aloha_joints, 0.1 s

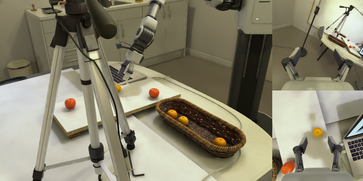R joints 125 54 75 90 28 82, 558 -745 131, 29 -47 -84, -85 -53 0, 64. L joints 119 46 111 100 -63 21, 580 326 189, 78 -62 -13, -53 -75 41, 96. Torso joints 642. Camera 1636 -461 612, -87 -18 -45, -18 98 -4
[2.070, 0.807, 1.933, 1.747, -1.098, 0.359, 1.00, 2.183, 0.940, 1.301, 1.569, 0.488, 1.428, 0.67, 0.642]

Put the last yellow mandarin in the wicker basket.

[2.069, 0.806, 1.932, 1.748, -1.099, 0.359, 1.00, 2.072, 0.904, 1.204, 1.700, 0.417, 1.350, 0.67, 0.642]
